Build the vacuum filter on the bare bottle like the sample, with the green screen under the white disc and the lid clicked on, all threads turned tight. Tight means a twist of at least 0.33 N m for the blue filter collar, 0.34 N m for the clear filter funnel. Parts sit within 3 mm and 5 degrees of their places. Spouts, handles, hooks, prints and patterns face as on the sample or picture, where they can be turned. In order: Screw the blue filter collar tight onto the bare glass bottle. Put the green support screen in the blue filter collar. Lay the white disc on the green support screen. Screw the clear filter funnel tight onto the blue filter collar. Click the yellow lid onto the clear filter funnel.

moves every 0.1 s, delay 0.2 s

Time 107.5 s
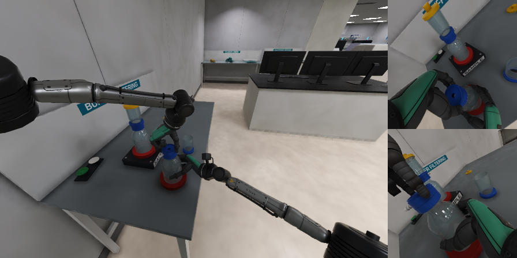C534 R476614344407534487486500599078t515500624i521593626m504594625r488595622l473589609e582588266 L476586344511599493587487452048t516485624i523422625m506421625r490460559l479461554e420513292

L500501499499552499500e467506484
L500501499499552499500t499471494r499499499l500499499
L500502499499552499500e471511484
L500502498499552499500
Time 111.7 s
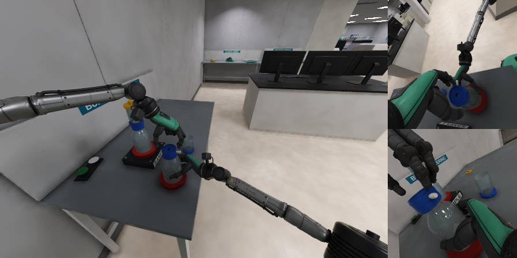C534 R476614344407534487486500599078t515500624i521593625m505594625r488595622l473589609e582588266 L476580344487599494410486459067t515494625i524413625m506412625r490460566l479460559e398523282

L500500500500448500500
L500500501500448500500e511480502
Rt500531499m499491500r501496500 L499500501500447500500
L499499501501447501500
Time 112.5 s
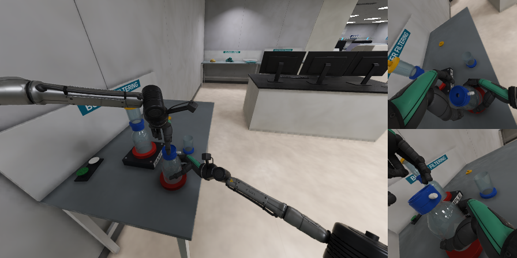C534 R476614345407534487486500599078t515500625i521593625m504594625r488595621l473589609e582588266 L476580344505599488538487409067t515494625i524413625m506412625r490460566l478461559e410509285

L499500499500447500500e536497515
L500500499499448501500
L500500499499448501500
L500504498500448500500e526509512
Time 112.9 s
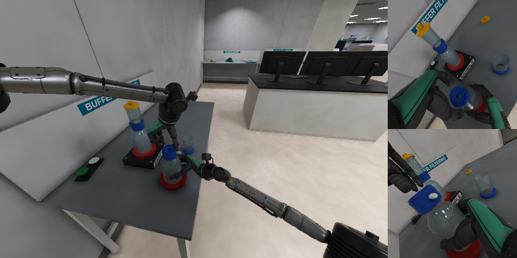C534 R476614345407534487486500599078t515500625i521593625m504594625r488595621l473589609e582588266 L476580344512599495591487462067t515494625i524413625m506412625r490460566l478461559e424508291

L500509498500449500500e522511510
Rt501531498r500495501 L500512499500456500500e517513509
L500515499500465500500e514509506
L500511499500477500500e513499502
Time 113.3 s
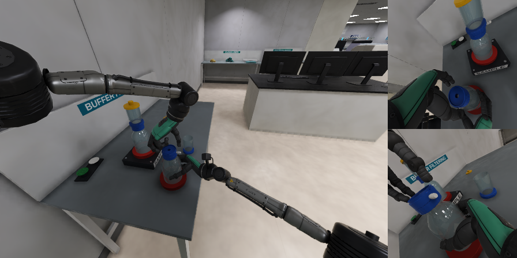C534 R476614345407534487486500599078t515500625i521593625m504594625r488595622l473589609e581588266 L476584344513599504594487532067t515494625i524413625m506412625r490460566l478461559e433513296

L500505500500489500500e508497500
Le503495498
hold
hold
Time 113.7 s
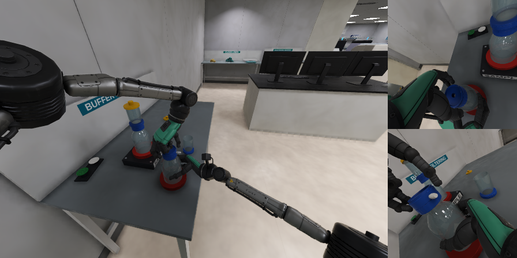C534 R476614345407534487486500599078t515500625i521593625m504594625r487595622l473589609e582588266 L476587344511599506584487552067t515494625i524413625m506412625r490460566l478461559e437512296

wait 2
L500500500500501500500t500498500i500504500m500503500
Lt500497500i500506500m500505500
L501499500500501500500t500497500m500505500
Lt500497500i500505500m500505500
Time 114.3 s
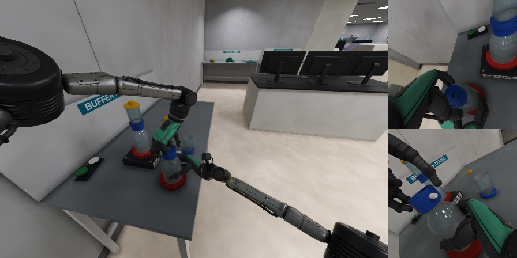C534 R476614344407534487486500599078t515500625i521593625m504594625r487595622l473589609e582588266 L476586344512599506585487551064t515494625i524415625m506414625r490460566l478461559e437512296

Lt500497500i500505500m500505500
Lt500497500i500505500m500505500
L500500500t500496500i499500500m500499500
L500500500t500496500i500499500m500499500
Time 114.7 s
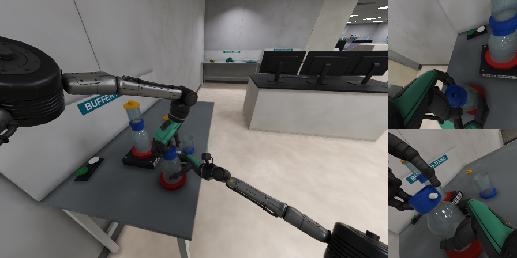C534 R476614344407534487486500599078t515500625i521593625m504594625r487595622l473589609e582588266 L476586344512599506585487550054t515489625i524421625m506419626r490460566l478461559e437512296

Rt499531498m501491500r501496500 L500500500500502500500t500501500i500501500m500501500
L500501500500508500500t501491499i500507500m500507499r500499499l500500499
L500501500500525500500t501480497i499512499m500512498r500500497l501500497
L500500501500543500500t502471494i499515497m500515496
L500500502500551500500r500500497l501499497e482489492
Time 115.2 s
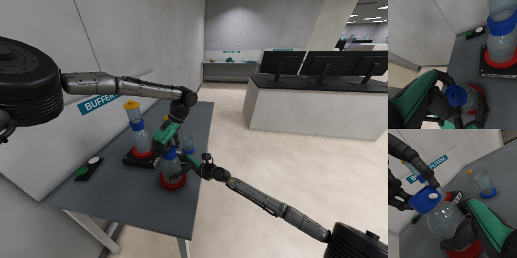C534 R476614344407534487486500599078t515500625i521593625m504594625r488595622l473589609e582588266 L476586344512599505590487542051t515487625i524422626m506420625r490460565l478461559e436511296

L500500502500553500500t501470493i498516497m500515496r500500497
L500500501499553500500r500500497l500500498e476490489
L501501501499553500500r500500497l500500498e468501490
L501501500499553500500
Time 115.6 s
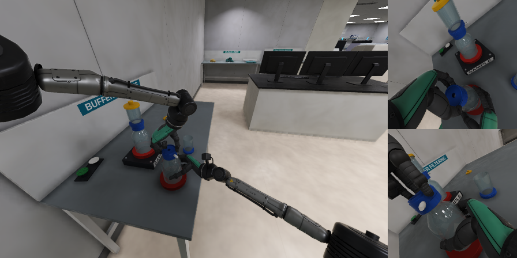C534 R476614345407534487486500599078t515500625i521593625m504594625r488595622l473589609e582588266 L476587344513599496594487470048t515486624i524423625m506422625r490460561l479460555e427507292

L501501500500553499500r500499497l500499498
L501501500499553499500
L501501499499553500500e466509484
L501501499499553500500r499499499l500499499
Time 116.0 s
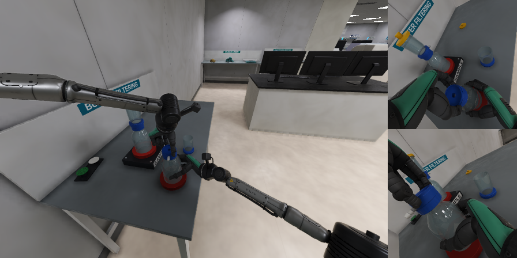C534 R476614345407534487486500599078t515500625i521593625m504594626r488595622l473589609e582588266 L476587344506599488545487412048t515486624i524423625m506422625r490460558l479460553e412510286

L501501498499552500500
L501501498499551499500e479516490
L500502498499549499500r500499499l500499499
L501501498498548500500
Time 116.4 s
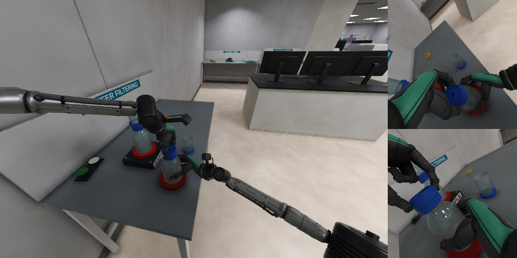C534 R476614344407534487486500599078t515500625i521593625m504594626r488595622l473589609e582588266 L476587344495599488470487405048t515485624i524423625m506421625r490459557l478459552e401515281

L501502498498548500500
L500502498498549500500
L500501498498551500500
L500502498498553500500
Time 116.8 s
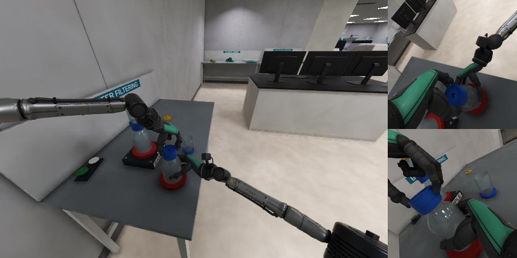C534 R476614344407534487486500599078t515500625i521593625m504594626r488595622l473589609e582588266 L476587344488599494415487448048t515486624i524423625m506421625r490458556l478458551e399523282

L500501498498554500500e524513521
L500501498499554501500
L500501499499554501500e533506521
L500501499499553501500
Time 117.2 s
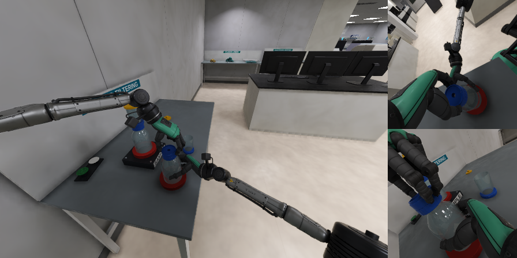C534 R476614344407534487486500599078t515500625i521593625m505594626r488595622l473589609e582588266 L476587344488599504403487522048t515486624i524423625m506422625r490458556l478458551e407530290

L500501499500553501500e537500518
L500500499500554501500
L499500499500554502500t498470493r500499500
L499500499500540502500
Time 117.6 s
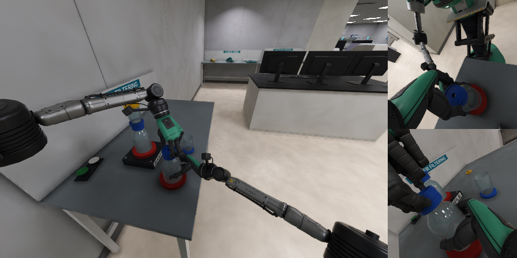C534 R476614345407534487486500599078t515501625i521593625m505594626r488595622l473589609e582588266 L476587344495599512447487584048t518486624i523423625m505422625r490458556l478458551e421531297

L499500499500519501500t492470493m502513497
hold
Rt499530498i499483501m500491499r500495501 Lt487470493m502511497
Lt486470493i501516497
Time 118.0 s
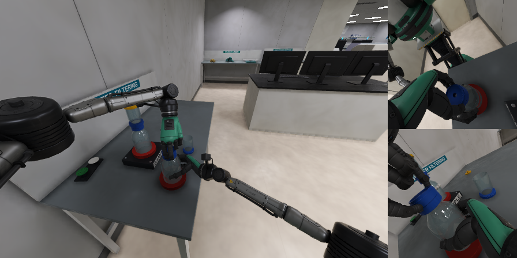C534 R476614345407534488488500599078t516501625i521593625m505594625r488594621l473589609e582587266 L476587344500599513489487599048t523486624i522423625m505424625r490457556l478458551e427531299

L499500500
hold
Lt486470492
hold
Lt485470492
hold
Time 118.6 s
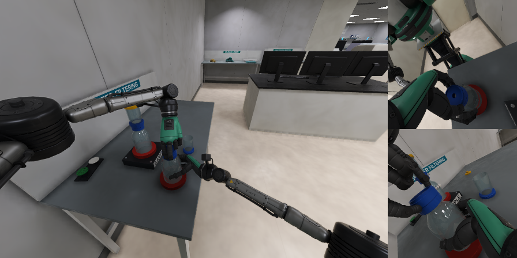C534 R476614345407534489488499599078t516501625i521593625m504594625r488594622l473589609e582587266 L476587344499599513488487599048t520486625i522423625m506423625r490457556l478458551e427531299

L500500500501509501500e504494500
Rt497530498i500483501 L500499500501518501500
L500499500501518501500
Lt487470492i501516497
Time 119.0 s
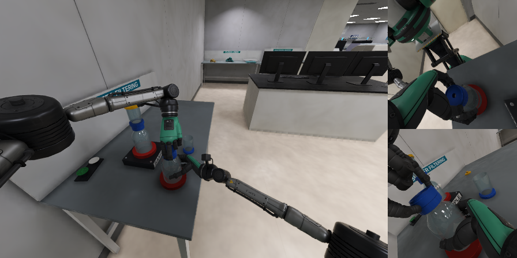C534 R476614345407534489488499599078t517501625i521593625m504594625r488594622l473589609e582587266 L476587344500599513499487599048t517487624i522423625m506424625r490457556l478458551e428530299

L499500500501505500500
hold
hold
Lt491478496i500512499m501508499
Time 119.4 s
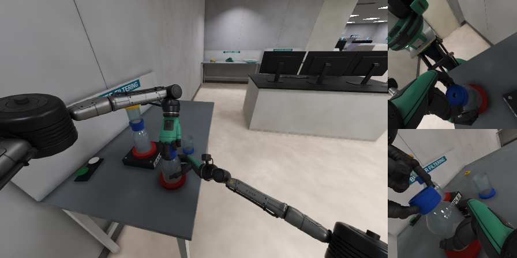C534 R476614345407534489488499599078t517501625i521593625m504594625r488594622l473589609e582587266 L476587344501599513505487599048t518487625i522423625m506424625r490457556l478458551e429530299

L500500500501502500500t497494500i500503500m500502500
Rt496529498m500491500r501496500 Lt500501500i500499500m500499500
Lt500501500i500499500m500498500
Lt499501500i500499500m500498500
L500497500t499502500i500498500m500498500
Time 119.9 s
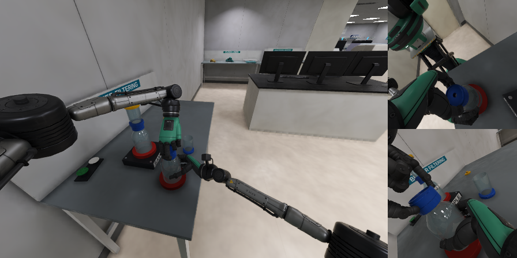C534 R476614345407534488488500599078t516501625i521594626m504594625r488594622l473589609e582588266 L476587344502599513505487599052t519488625i522420625m506423625r490457556l478458551e429530299

L500482500t499506500i501495500m500494500r500501502l500501501
L498468500500499500500t498508499i501490499m500491500r500503503l500501502
L487466501499486500500t498505500i501492500m500492500r500502506l501502505
L474475501499471500500t498502500i501497500r500500504l501501503e475489491
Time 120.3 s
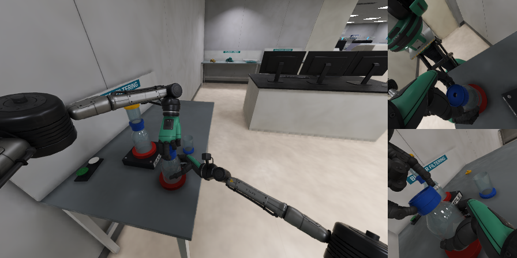C534 R476614345407534487486500599078t515501625i521594626m504594625r488594622l473589609e582588266 L476582344502599514506486599060t518492625i523416626m506418625r490458557l478458551e429528299

L463491502499459500500r500500503l501502505
L458506502499452499500r500500502
L456514503498449499500r500500502e451509476
L455514503499449499500r500500502l500500502e452506471
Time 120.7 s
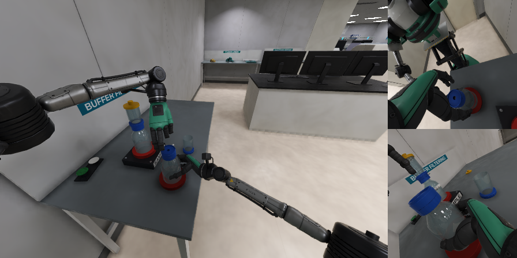C534 R476614345407534487486500599078t515501625i521594626m504594625r488595622l473589609e582588266 L464575345495599511462488591070t516496625i524411625m506412625r490459562l479461557e414527293

L456513503499449499500r500500502e454506466
L455513502500449498500r500500502
L455514502500449498500
L455513502500449498500
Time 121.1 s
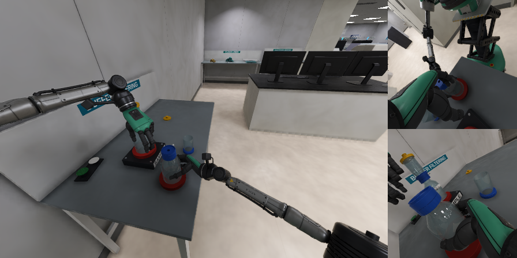C534 R476614345407534487486500599078t515501625i521594626m504594625r488595622l473589609e581588266 L445581346491600504409490540070t516496625i524411625m506412625r490459565l478461559e394530279

L455513503501449499500
L455513503501449499500
L456513502501450498500
L456513502502450499500
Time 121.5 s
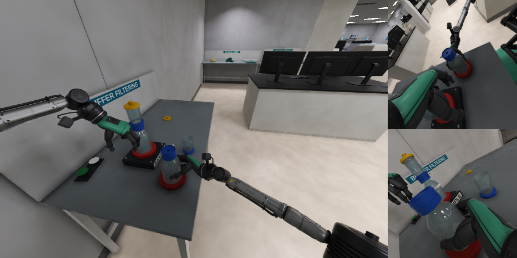C534 R476614345407534487486500599078t515501625i521594626m504594625r488595622l473589609e582588266 L425587347493600498407492465070t516496625i524411625m506412625r490459566l478461560e381535261

L455514502502449500500
L455514502502449500500
L456514502502449500500
Rt499529498r500495501 L456513502502449500500
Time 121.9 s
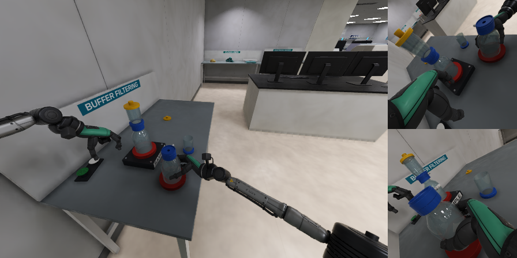C534 R476614345407534487486500599078t515501625i521594626m504594625r488595622l473589609e582588266 L406593348498600496456495411070t516496625i524411625m506412625r490459566l478461560e375538247

L456513502502449501500
L455513503501449501500
L455514503501448502500
L456515503501449503500e506497524
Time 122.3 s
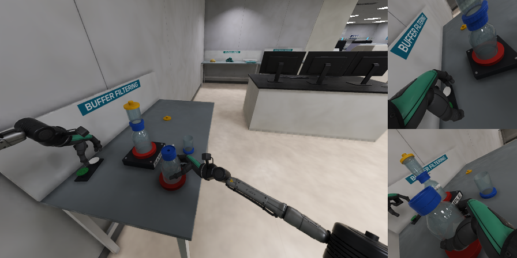C534 R476614345407534487486500599078t515501625i521594626m504594625r488595622l473589609e582588266 L387599349501600498529498404070t516496625i524411625m506412625r490459566l478461560e375539244

L462519503501456503500e508496528
L469523502501464502500e509497528
L481525501500478502500
L493520501500491502500
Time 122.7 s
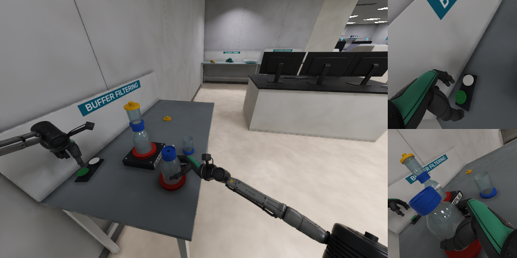C533 R476615345407534487486500599078t515501625i521593626m504594625r488594622l473589609e582588266 L369607350501600500583499444070t516496625i524411625m506412625r490459566l478461560e378539254

Rt500529498r500496500 L499511500
hold
hold
hold
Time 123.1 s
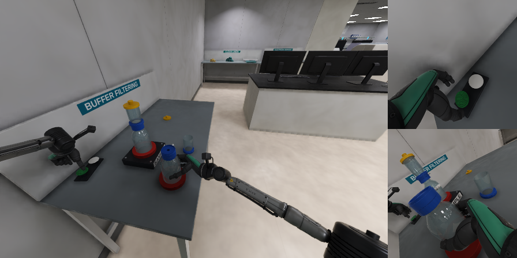C534 R476614344407534487486500599078t515501625i521593626m504594625r488594622l473589609e582588266 L366613350499600500590501456070t516496625i524411625m506412625r490459566l478461560e379539257

hold
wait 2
L501509499t499496500i500505500m501505500
L502517498
L501518498t500496500i500505500m500505500
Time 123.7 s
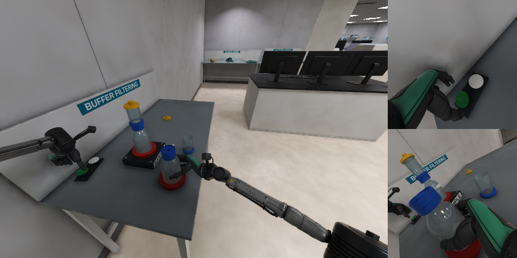C534 R476614344407534487486500599078t515501625i521593626m504594625r487594622l473589609e582588266 L366614350499600500590501456069t516496625i524411625m506412625r490459566l478461560e379539258

L500514499t500496500m500502500
L500510500i500502500m500502500
L500507500t501488499i500507500m500507499r500500498l500500498
L500504500t500498500i500502500m500501500r500501500l501500500
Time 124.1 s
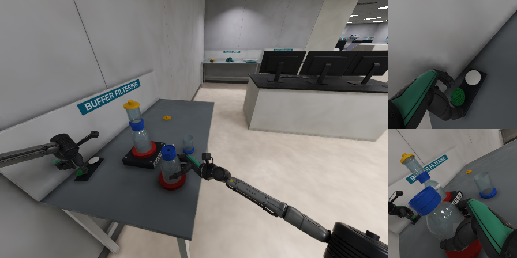C534 R476614344407534487486500599078t515501625i521593626m504594625r487594622l473589609e582588266 L366621349499600500590501456058t515491625i524417625m506417625r490459566l478461560e380540259

Lt500502500i500498500m500498500
Lr500500501l500500501
Li500498500
hold
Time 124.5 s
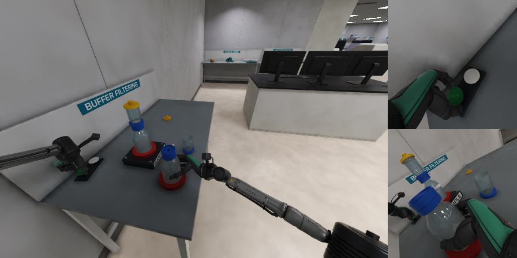C534 R476614344407534487486500599078t515501625i521593626m504594625r487594622l473589609e582588266 L366622349499600500590501456054t515488625i524418625m506418625r490460566l479461559e380540260

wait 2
Lt500494500i500505500m500505500
L499500499500501500500
Li500505500m500505500
Lt500496500i500505500m500504500
Lt500499500i500501500m500501500
